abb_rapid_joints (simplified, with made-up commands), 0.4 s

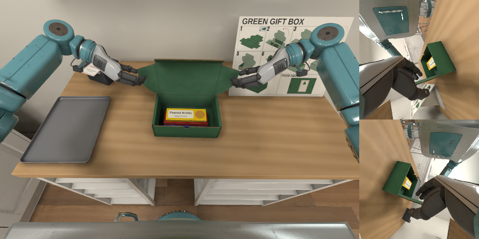R joints 57 36 -29 69 110 -94 -140, 548 -200 167, 50 65 -58, -79 61 0, 40, tips 15 19 124, 21 75 126, 4 74 125. L joints 68 35 -50 65 120 -85 -144, 560 144 166, 46 -68 -57, 83 56 0, 40, tips 15 -20 124, 21 -75 125, 4 -75 125. Torso joints 345. Base. Head 0 54. Camera 128 0 511, 58 0 -81, 0 -100 0
T_ROB_R: MoveAbsJ [57.2,36.0,-28.9,69.3,109.5,-94.2,-139.9], v10, fine, tool0;
T_ROB_R: g_MoveTo 40.1;
T_ROB_R: Set_thumb [15.2,19.2,124.4];
T_ROB_R: Set_index [21.1,74.6,125.6];
T_ROB_R: Set_middle [4.0,74.0,125.4];
T_ROB_L: MoveAbsJ [67.5,34.9,-49.7,65.0,120.4,-85.2,-143.7], v10, fine, tool0;
T_ROB_L: g_MoveTo 40.1;
T_ROB_L: Set_thumb [15.0,-19.5,124.4];
T_ROB_L: Set_index [21.1,-74.5,124.9];
T_ROB_L: Set_middle [3.6,-74.8,124.9];
Set_torso [345.2];
Set_base [0.0,0.0,0.0];
Set_head [0.0,54.4];

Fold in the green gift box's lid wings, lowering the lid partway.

T_ROB_R: MoveAbsJ [57.0,34.2,-29.6,71.1,108.3,-92.2,-137.8], v60, fine, tool0;
T_ROB_R: g_MoveTo 40.3;
T_ROB_R: Set_thumb [15.3,18.9,123.8];
T_ROB_R: Set_index [21.1,74.6,125.9];
T_ROB_R: Set_middle [4.0,73.8,124.9];
T_ROB_L: MoveAbsJ [67.2,33.2,-49.9,66.6,119.3,-83.1,-141.7], v60, fine, tool0;
T_ROB_L: g_MoveTo 40.3;
T_ROB_L: Set_thumb [15.2,-19.6,124.4];
T_ROB_L: Set_index [21.1,-74.6,124.6];
